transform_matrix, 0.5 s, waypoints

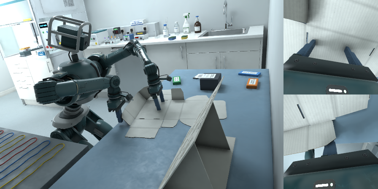R 351 -238 28, 0 -1 -100, -3 -100 1, 0. L 522 -38 16, 15 0 -99, -2 -100 0, 96. Base. Camera 792 -1138 546, -30 88 -37, 95 26 -15
right matrix: 0.999 -0.032 0.004 0.351 -0.032 -0.999 -0.005 -0.238 0.004 0.005 -1.000 0.028; gripper: 0.000
left matrix: 0.988 -0.024 0.152 0.522 -0.024 -1.000 -0.004 -0.038 0.152 0.000 -0.988 0.016; gripper: 0.096
base: 0.000 0.000 0.000

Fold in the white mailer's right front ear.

right matrix: 0.999 -0.033 0.002 0.415 -0.033 -0.999 -0.005 -0.246 0.002 0.005 -1.000 0.039
left matrix: 0.989 -0.025 0.145 0.522 -0.025 -1.000 -0.002 -0.038 0.145 -0.002 -0.989 0.000
